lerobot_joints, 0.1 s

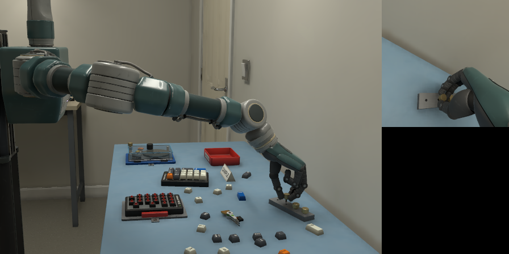R joints 90 56 -105 73 -109 45 -141, 679 -374 888, 0 -1 -100, 98 -18 0, 7, tips 15 35 124, 24 58 125, 7 57 125, -10 43 56, -22 42 51. Torso joints 664. Base. Camera 297 -1285 1246, 15 97 -20, 99 -15 1
{"j1.pos": 90.2, "j2.pos": 56.1, "j3.pos": -104.6, "j4.pos": 73.4, "j5.pos": -109.2, "j6.pos": 44.6, "j7.pos": -141.0, "grip.pos": 8, "thumb_x.pos": 15.2, "thumb_y.pos": 35.5, "thumb_z.pos": 124.3, "index_x.pos": 24.2, "index_y.pos": 58.5, "index_z.pos": 125.2, "middle_x.pos": 6.6, "middle_y.pos": 57.1, "middle_z.pos": 125.2, "ring_x.pos": -10.1, "ring_y.pos": 43.3, "ring_z.pos": 55.7, "little_x.pos": -21.8, "little_y.pos": 41.6, "little_z.pos": 50.8, "t1.pos": 663.7, "forward.pos": 0.0, "left.pos": 0.0, "turn_left.pos": 0.0}

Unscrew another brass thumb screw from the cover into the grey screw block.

{"j1.pos": 89.8, "j2.pos": 55.9, "j3.pos": -104.6, "j4.pos": 73.1, "j5.pos": -109.4, "j6.pos": 44.2, "j7.pos": -141.0, "grip.pos": 0, "thumb_x.pos": 16.3, "thumb_y.pos": 44.4, "thumb_z.pos": 122.0, "index_x.pos": 22.1, "index_y.pos": 51.3, "index_z.pos": 122.5, "middle_x.pos": 6.6, "middle_y.pos": 54.5, "middle_z.pos": 124.2, "ring_x.pos": -10.3, "ring_y.pos": 43.6, "ring_z.pos": 55.4, "little_x.pos": -21.2, "little_y.pos": 41.1, "little_z.pos": 51.3, "t1.pos": 663.7, "forward.pos": 0.0, "left.pos": -0.1, "turn_left.pos": 0.0}
